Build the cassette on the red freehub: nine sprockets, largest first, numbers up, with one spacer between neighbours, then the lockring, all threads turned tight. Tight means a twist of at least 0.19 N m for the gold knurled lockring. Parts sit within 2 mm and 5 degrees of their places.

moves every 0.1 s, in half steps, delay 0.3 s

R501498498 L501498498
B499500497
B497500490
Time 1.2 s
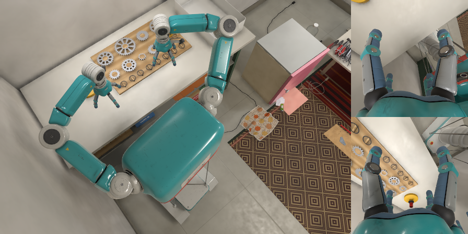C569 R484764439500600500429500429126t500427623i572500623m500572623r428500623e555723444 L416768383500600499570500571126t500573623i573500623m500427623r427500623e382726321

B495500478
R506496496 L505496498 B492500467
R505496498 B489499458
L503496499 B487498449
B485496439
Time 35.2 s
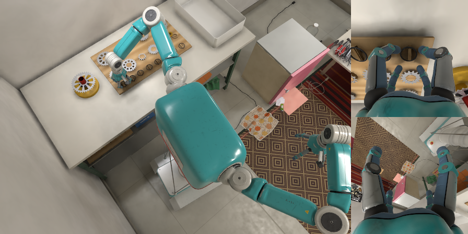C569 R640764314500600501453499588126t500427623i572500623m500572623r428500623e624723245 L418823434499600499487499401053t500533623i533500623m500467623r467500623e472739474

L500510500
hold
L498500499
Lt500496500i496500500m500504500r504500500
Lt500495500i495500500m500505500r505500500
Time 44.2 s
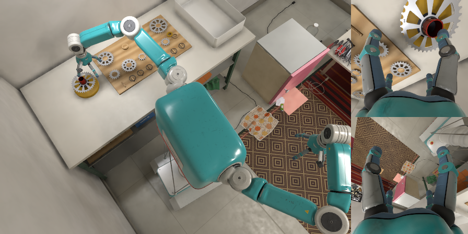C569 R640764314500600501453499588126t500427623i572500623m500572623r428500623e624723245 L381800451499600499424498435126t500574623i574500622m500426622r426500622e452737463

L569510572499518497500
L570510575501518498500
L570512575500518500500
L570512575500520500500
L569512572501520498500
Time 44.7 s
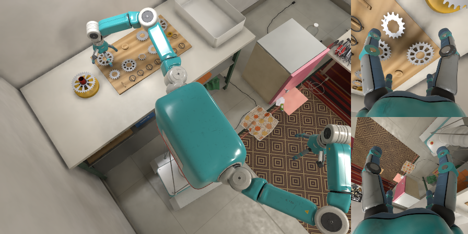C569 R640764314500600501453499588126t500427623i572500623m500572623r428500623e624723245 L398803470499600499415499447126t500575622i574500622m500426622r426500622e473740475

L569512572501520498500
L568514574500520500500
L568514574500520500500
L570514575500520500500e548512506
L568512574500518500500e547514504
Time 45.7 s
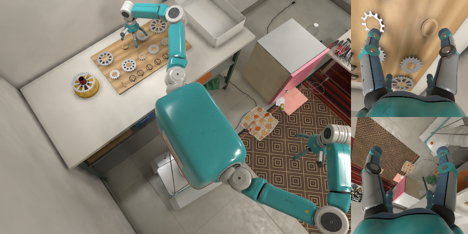C569 R640764314500600501453499588126t500427623i572500623m500572623r428500623e624723245 L439811513499600499401499484126t500575622i574500622m500426622r426500622e502744480

L568506574501514498500
L570504575500512500500
L567506571500512500500
L554512558501510498500
L536518540503506499500
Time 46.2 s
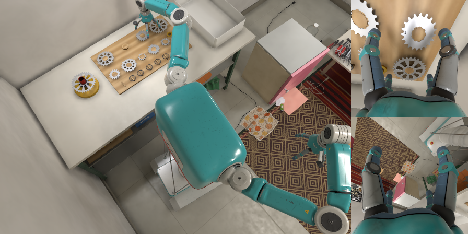C569 R640764314500600501453499588126t500427623i572500623m500572623r428500623e624723245 L457814532499600499400499497126t500575622i574500622m500426622r426500622e506750480

L519520521
L507518508
L502510501
L498504499
hold
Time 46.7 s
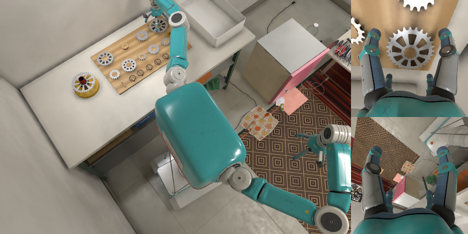C569 R640764314500600501453499588126t500427623i572500623m500572623r428500623e624723245 L468819544499600499400499503126t500575622i574500622m500426622r426500622e503756481

hold
hold
hold
L499510502500504500500
L498522504500506500500e492528503
L499526502500508500500e496534503
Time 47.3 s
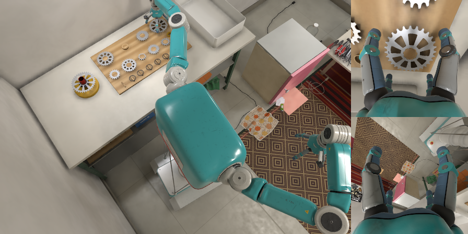C569 R640764314500600501453499588126t500427623i572500623m500572623r428500623e624723245 L468820544499600500400499503126t500575622i574500622m500426622r426500622e503756481

L500524500500510500500e500530500
L498516499500508500500
L498510499500506500500
L498504499500504500500
hold
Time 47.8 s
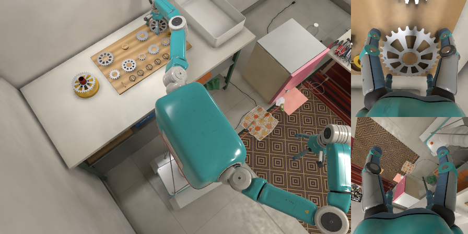C569 R640764314500600501453499588126t500427623i572500623m500572623r428500623e624723245 L468827544499600499401499510126t500575622i574500622m500426622r426500622e502763481

hold
Lt500494501i496500501m500504501r504500501
Lt500492501i495500501m500505501r505500501
hold
Lt500496500i495500500m500505500r505500500
Lt500497500i495500500m500505500r505500500
Lt500499501i497500501m500503501r503500501
Lt500497502i494500502m500506502r506500502
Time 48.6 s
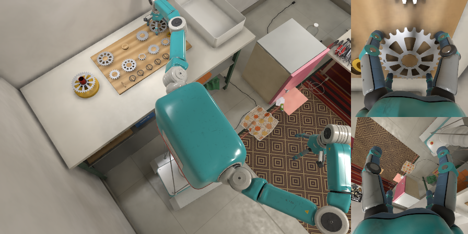C569 R640764314500600501453499588126t500427623i572500623m500572623r428500623e624723245 L468827544499600499401499512122t500567623i568500623m500431623r431500623e502764481

hold
Lt500495501i493500502m500508502r508500502
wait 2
L500494500
L500492500
L498488499
L498482499
L498476499
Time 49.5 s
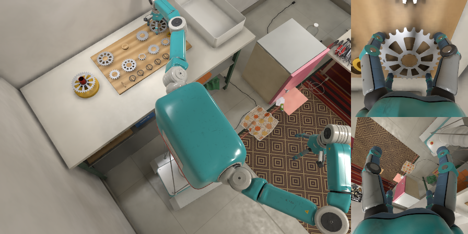C569 R640764314500600501453499588126t500427623i572500623m500572623r428500623e624723245 L468827544499600499401499512120t500566624i566500624m500433624r434500624e502763481

L496472496
L486466484500498500500
L472462471500494500500
L453468447500492500500
L435478429500490500500
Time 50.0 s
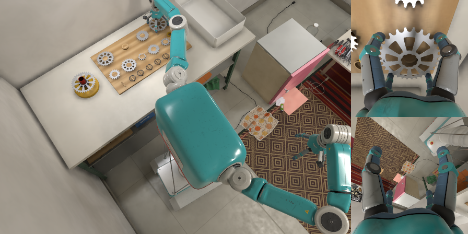C569 R640764314500600501453499588126t500427623i572500623m500572623r428500623e624723245 L466821543499600499401499511120t500566624i566500624m500433624r433500624e504759481

L427484421500488500500e510486498
L424488420500488500500e498490499
L424488420500486500500e486494502
L426486420500486500500e476494504
L426486420498486499500e470492501
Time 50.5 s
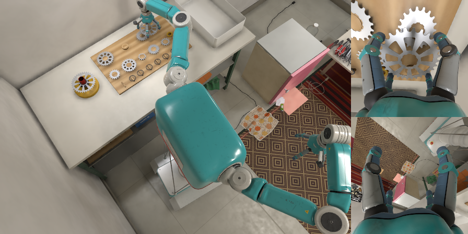C569 R640764314500600501453499588126t500427623i572500623m500572623r428500623e624723245 L450815525499600500400499502120t500566624i566500624m500433624r433500624e507754480

L426486420497484501500e462486501
L426484420499484502500e460488500
L426480420500484500500i493501502r507501502e456490498
L426482420500484500500i493501502r507501502
L426484420498484499500i493501501r507501502
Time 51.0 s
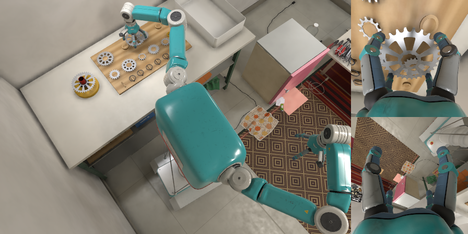C569 R640763314500600501453499588126t500427623i572500623m500572623r428500623e624723245 L429812503499600499401499487120t500566624i566500624m500433624r433500624e498751481

L427482421498484499500i493501501r507501502
L426480420500484500500i494501501r507501502
L426482420500484500500i494501502r507501502
L426484420499484502500i494501502r507501502
L427484421499484502500i493501502r507501502
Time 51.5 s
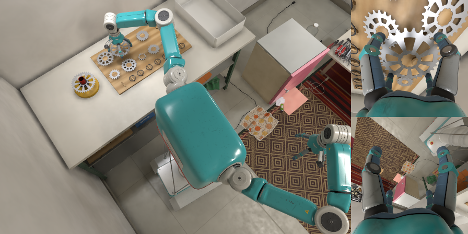C569 R640764314500600501453499588126t500427623i572500623m500572623r428500623e624723245 L407807479500600499404500470120t500566624i566500624m500433624r433500624e481747479

L427484421500484500500i493502501r507502501
L426484420500486500500i493502501r507502501
L425486422500488500500i494502501r507502501
L426490420500488500500i494502502r507502502
L427494421500488500500i493502502r507502502
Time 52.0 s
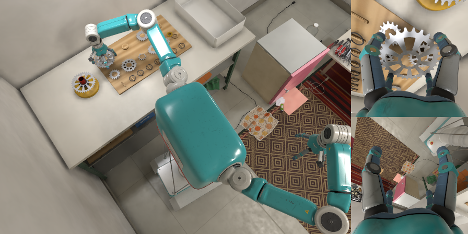C569 R640764314500600501453499588126t500427623i572500623m500572623r428500623e624723245 L387803457500600499410500457120t500566624i566500624m500433624r433500623e460740469

L427496421499488502500i493502502r507502502
L429498422499490502500i493502502r507502502
L440500437500494500500i493502502r507502502
L456504454500496500500i493502502r507502502
L472506471i493502501r507502502
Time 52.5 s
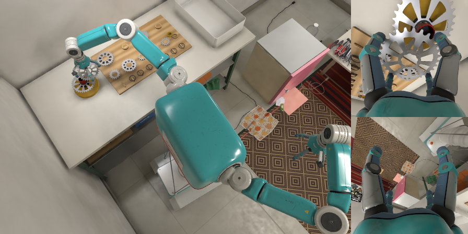C569 R640764314500600501453499588126t500427623i572500623m500572623r428500623e624723245 L369802437500600499414499448120t500566624i566500624m500433624r433500624e439735449

L486506484t500495501i493502501r507502502e487512485
Li494502501r507502502e494512499
L498500499i494502502r507502502
L499500502i494502502r507502502
Li493502502r507502502
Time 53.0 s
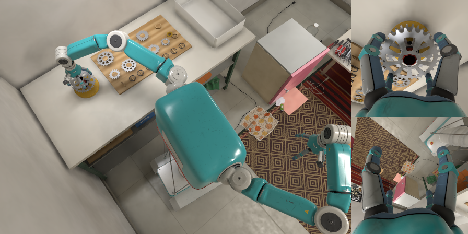C569 R640764314500600501453499588126t500427623i572500623m500572623r428500623e624723245 L362804430500600499415500447120t500566624i566500624m500433624r433500624e432738440

Li493502501r507502501
Li493502501r507502501
Li493502501r507502501
Li493502502r507502502
L500496500503500499500i493502502r507502502
L500498500512500499500i493502502r507502502
L500500500521500497500i493502502r507502502
L501502498527500495500i493502502r507502502
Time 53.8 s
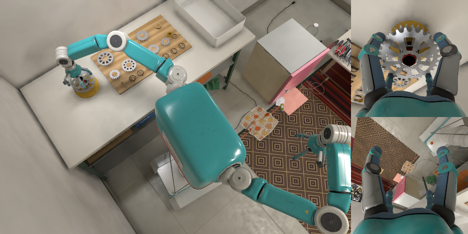C569 R640764314500600501453499588126t500427623i572500623m500572623r428500623e624723245 L362804430500600499415500447120t500566624i566500624m500433624r433500624e432738440

L501504498525500495500i493502502r507502502
L500504500515500496500i493502502r507502502e491510487
L500504504t500496501i493502502r507502502
L501502507i493502502r507502502
L502498505i493502501r507502501
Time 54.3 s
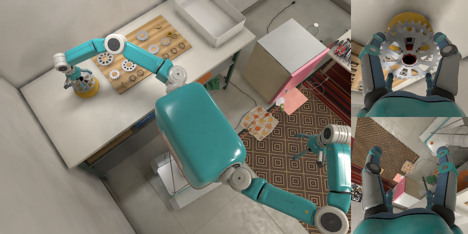C569 R640764314500600501453499588126t500427623i572500623m500572623r428500623e624723245 L362806430504598518415513448120t500566624i566500624m500433624r433500624e429738435

L502498505t500495501i493502501r507502501
Li493502501r507502501
L502500505490500502500t500496501i493502502r506502502
L502500505479500505500i493502502r506502502
L502500505474500507500i493502502m501506502r506502502
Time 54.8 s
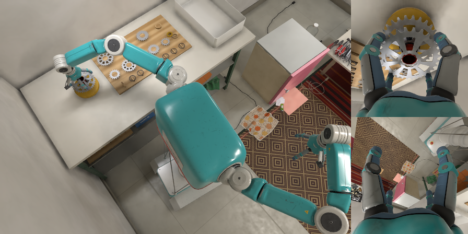C569 R640763314500600501453499588126t500427623i572500623m500572623r428500623e624723245 L362806432504598519415513448120t500566623i567500624m500433624r434500624e429739436

L500500504475500505500t500495501i492503501m501506501r506503501
L499500502483500503500i492503502m501506501r506503501
L498500499t500494501i492503502m501506501r506503501
Lt500495501i492503502m501506502r506503502
Li492503502m501506502r506503502
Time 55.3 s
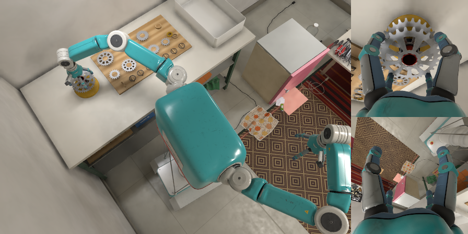C569 R640764314500600501453499588126t500427623i572500623m500572623r428500623e624723245 L362807432499600500415500447120t500567623i567500623m500433624r434500624e433739442

Li492503502m501507502r506503502
Li493503502m501507502r507503502
L501498498i493503502m501507502r507503501
L501500498i492503502m501507502r506503501
L501502498i492503501m501507501r506503501
L501504498i493503502m501507502r506503502
L500506500i493503502m501507502r507503502
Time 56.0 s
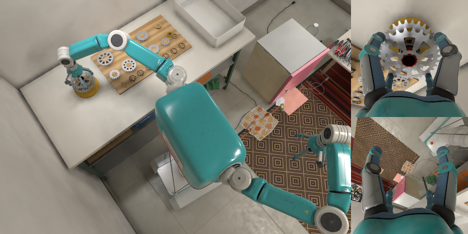C569 R640764314500600501453499588126t500427623i572500623m500572623r428500623e624723245 L362807432499600499415499447120t500566623i566500624m500433624r433500624e433739442

L500508500t500496501i493503502m501506502r507503502
L500510500i493503502m501507502r507503502
L500512500t500495501i493503501m501507501r507503501
L500512500i493503501m501507501r507503501
L498510499t500496501i493503501m501506501r507503501
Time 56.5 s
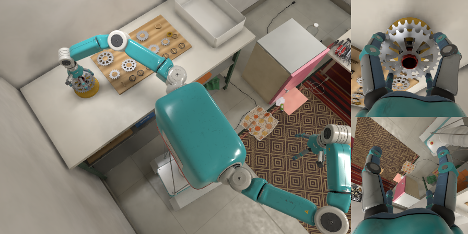C569 R640764314500600501453499588126t500427623i572500623m500572623r428500623e624723245 L362810432499600499415499447120t500566623i566500624m500433624r433500624e432740442

L499508497t500497500i495502501m501505501r505502501
L500504500t500499500i498501501m500502501r502501501
L500500500t500501500i501500500m500499500r499500500
Lt500502500i502500500m500498500r498500500
Lt500503500i503500500m500497500r497500500
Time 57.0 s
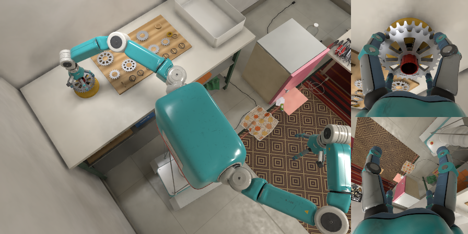C569 R640764314500600501453499588126t500427623i572500623m500572623r428500623e624723245 L362813431499600499415499447120t500566623i566500623m500433623r433500623e432741442

Lt500504500i503500500m500496500r496500500
Lt500504500i503500500m500498500
Li502500500m500499500
hold
Li501500500
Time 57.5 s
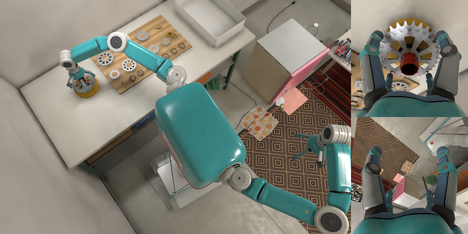C569 R640764314500600501453499588126t500427623i572500623m500572623r428500623e624723245 L362813431499600499415499447126t500573623i572500623m500428623r427500623e432741442

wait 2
L500482500t500491500i491500500m500509500r509500500
L500466500500498500500t500487500i488500500m500512500r513500500
L503450499500494500500t500488500i489500500m500511500r512500500
L511440501500488500500t500492500i490500500m500511500r511500500
L544452506500482500500t500494500i489500500m500511500r512500500
L580474515500478500500t500495500i489500500m500511500r512500500
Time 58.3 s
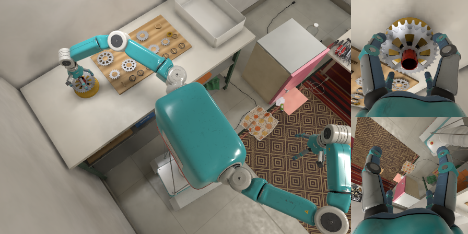C569 R640764314500600501453499588126t500427623i572500623m500572623r428500623e624723245 L363805431499600499417499444107t500560623i560500624m500440623r440500623e433739443

L599488520500476500500t500495500i490500500m500511500r511500500
L600496519500472500500t500494500i489500500m500511500r512500500
L596508514499470497500t500492500i489500500m500512500r512500500
L594520513499468497500t500491500i489500500m500512500r511500500
L590536516501468498500t500491500i493500500m500505500r505500500
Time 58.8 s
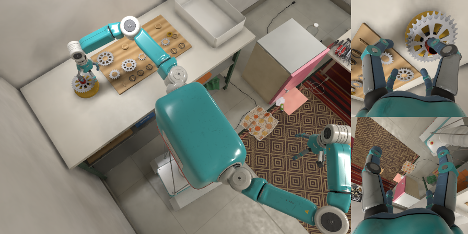C569 R640764314500600501453499588126t500427623i572500623m500572623r428500623e624723245 L383800436498600499430498429084t500552623i547500624m500454623r455500623e451736461

L586548516500468500500t500491500i494500500m500505500r504500500
L585550513498466499500t500498499i497500499m500503499
L589544515499466497500t500493499i487500497m500514497r514500497
L592528517501470498500t500496500i498500500m500502500r501500500
L593514515500472500500t500495500
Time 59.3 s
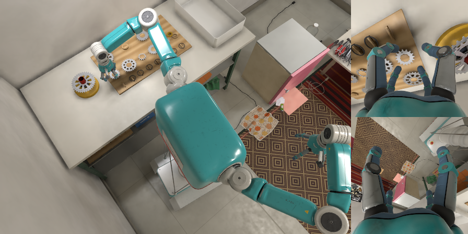C569 R640764314500600501453499588126t500427623i572500623m500572623r428500623e624723245 L408811440499600499455499411061t500540623i535500623m500465623r465500623e470740474

L579514512500474500500i499500500m500500501r499500500e576512518
L555518510500476500500t500498500i502500500m500497500r497500500e553512511
L529520505501480498500m500498500
L508518502501486498500
L502512501500492500500r499500500
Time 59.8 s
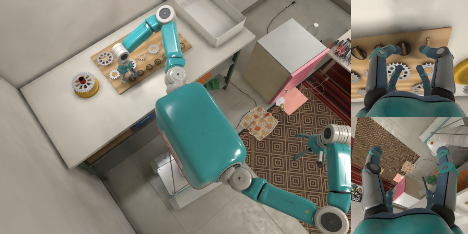C569 R640764314500600501453499588126t500427623i572500623m500572623r428500623e624723245 L430817443499600499481499402052t500534623i531500623m500469623r469500623e490743479

L500504500
hold
L498498499
hold
hold
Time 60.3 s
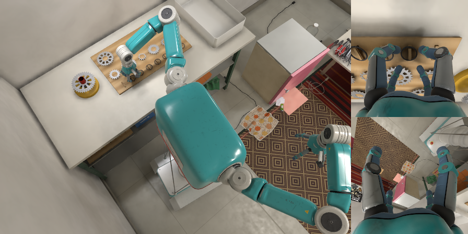C569 R640764314500600501453499588126t500427623i572500623m500572623r428500623e624723245 L431820444499600499488499401053t500534623i533500623m500467623r467500623e491743479

hold
L500508500
L499518502499500497500
L499520502
L500520500
L500516500
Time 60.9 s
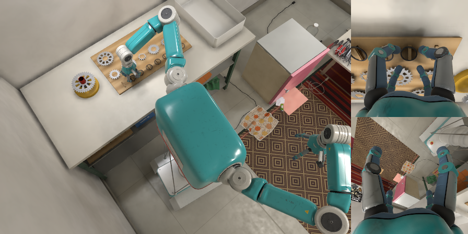C569 R640764314500600501453499588126t500427623i572500623m500572623r428500623e624723245 L431822444499600499487499401053t500534623i533500623m500467623r467500623e490743479

L497510501
hold
hold
Lt500496500i496500500m500504500r504500500
Lt500490500m500505500r509500500
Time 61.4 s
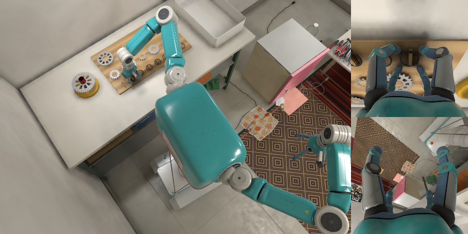C569 R640764314500600501453499588126t500427623i572500623m500572623r428500623e624723245 L431827444500600499487499401053t500534623i533500623m500467623r467500623e488743479

Lt500495500i495500500r504500500
Lt500495500i496500500m500505500r505500500
Lt500497500i496500500m500505500r504500500
Li496500500
Lt500498499i497500499m500504499r503500499
hold
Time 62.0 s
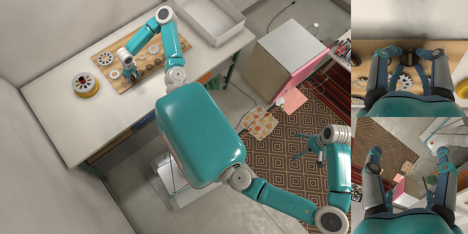C569 R640764314500600501453499588126t500427623i572500623m500572623r428500623e624723245 L431826444500600499488499401039t500525623i527500623m500473623r474500623e488743479

hold
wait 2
L500490500
L498482499
L495468497
L484458496500502500500
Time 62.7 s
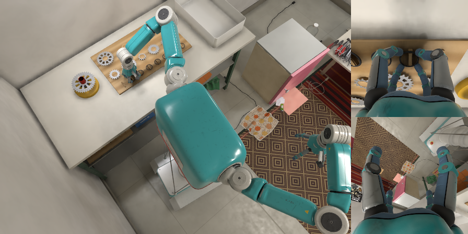C569 R640764314500600501453499588126t500427623i572500623m500572623r428500623e624723245 L431826444500600499487499401038t500525623i527500623m500474623r475500623e488743479

L453458490500508500500
L423464484501514498500
L409474481501518498500
L407480480500520500500
L409474481499520502500
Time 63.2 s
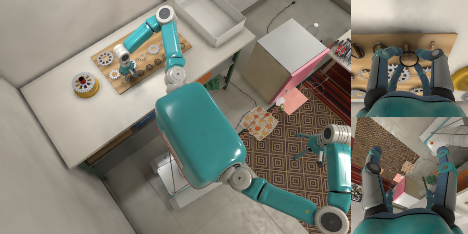C569 R640764314500600501453499588126t500427623i572500623m500572623r428500623e624723245 L424817443500600499483499401038t500525623i527500623m500474623r475500623e481742478

L411466480501522503500
L413460481502524501500
L413458481500526500500
L411460482500526500500
L411466482500524500500
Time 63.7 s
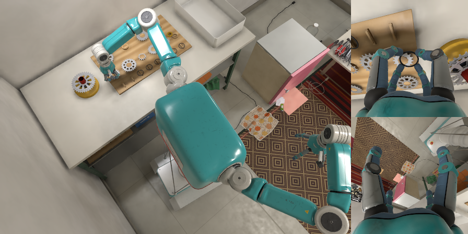C569 R640764314500600501453499588126t500427623i572500623m500572623r428500623e624723245 L397808437500600499462499408038t500525623i527500623m500474623r475500623e460738469

L409478481499524502500
L409492481499522502500
L420500485502520501500
L438504489502518501500
L461506494499516502500
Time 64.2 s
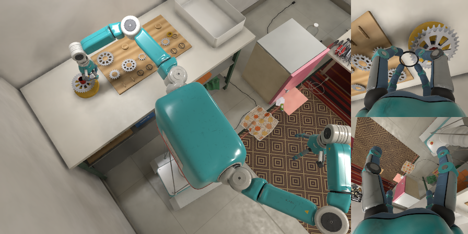C569 R640764314500600501453499588126t500427623i572500623m500572623r428500623e624723245 L374801432500600498443498418038t500525623i527500623m500474623r475500623e441736452

L478506496499512502500
L491504500502506501500
L497502501502502501500
hold
hold
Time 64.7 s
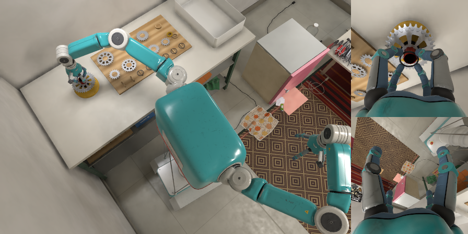C569 R640764314500600501453499588126t500427623i572500623m500572623r428500623e624723245 L362803430500600498432498427038t500525623i527500623m500474623r475500623e433738442

hold
hold
L498500499512500499500
L500502500523500498500
L499504497527500500500
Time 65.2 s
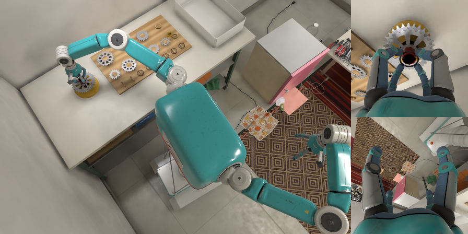C569 R640764314500600501453499588126t500427623i572500623m500572623r428500623e624723245 L362803430499600498432498427038t500525623i527500623m500474623r475500623e433738442

L501506498527500500500
L499506502518500500500
L499506502
L499504506i498501500r501501500
L501500507
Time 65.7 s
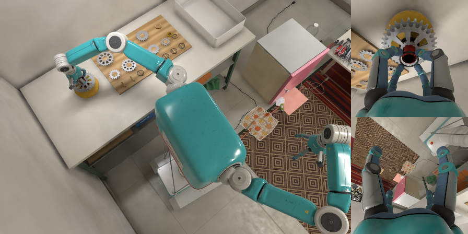C569 R640764314500600501453499588126t500427623i572500623m500572623r428500623e624723245 L362805430500598520432514428038t500525623i527500623m500474623r475500623e431738438

L499498506
L500498504497500501500
L500500504487500500500i497501499r502500499
L499500506478500500500i497501499
L499500506474500498500i497502499
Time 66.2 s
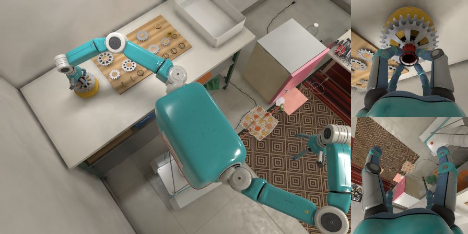C569 R640764314500600501453499588126t500427623i572500623m500572623r428500623e624723245 L362806432500598518432513428038t500525623i527500623m500474623r475500623e431738438

L500502504474500498500i497502499r501500500
L499502502485500499500i497502499
L500500500i497502499
Li497502499m500502499
Li497502499
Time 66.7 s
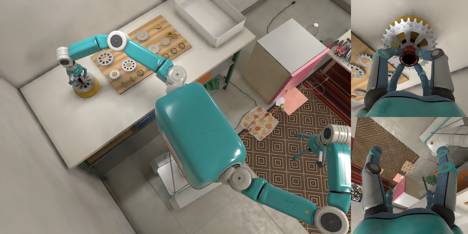C569 R640764314500600501453499588126t500427623i572500623m500572623r428500623e624723245 L362807432500600499432500427038t500526623i527500623m500474623r475500623e432740442

Li497502499
Li498502499
Li498502499
L499500497i498502499
L499502497i497502499
L499506497i498502499r502501499
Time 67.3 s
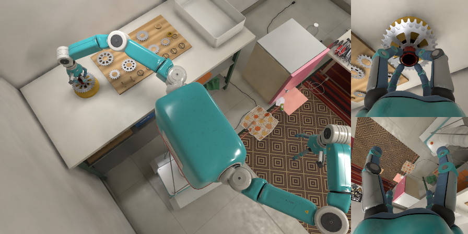C569 R640764314500600501453499588126t500427623i572500623m500572623r428500623e624723245 L362807432500600499432500427038t500526623i527500623m500474623r475500623e432740442

L500508500i498502500r502501499
L500508500i498502500r502501499
L500508500i498502499r502501499
L500510500i497502499r502501499
L500510500i498502499r501501499
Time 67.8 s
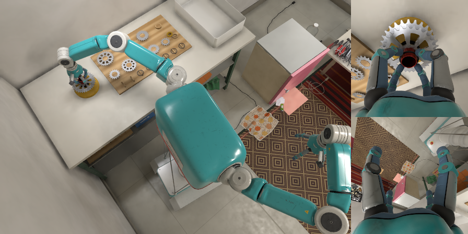C569 R640764314500600501453499588126t500427623i572500623m500572623r428500623e624723245 L362809432500600499432500427038t500525623i527500623m500474623r475500623e432741441

L500510500i498502500r502501500
L500508500i498501500r501501500
Lt500499500i499500500m500501500
Lt500501500i501500500m500499500r499500500
Lt500502500i502500500m500498500r498500500
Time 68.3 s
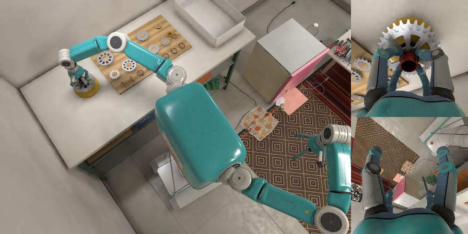C569 R640764314500600501453499588126t500427623i572500623m500572623r428500623e624723245 L362812432501600499432500427038t500525623i527500623m500474623r475500623e431742441

Lt500504500i504500500m500496500r496500500
hold
Lt500503500i502500500r497500500
Lr498500500
Lm500499500r498500500
Lt500501500
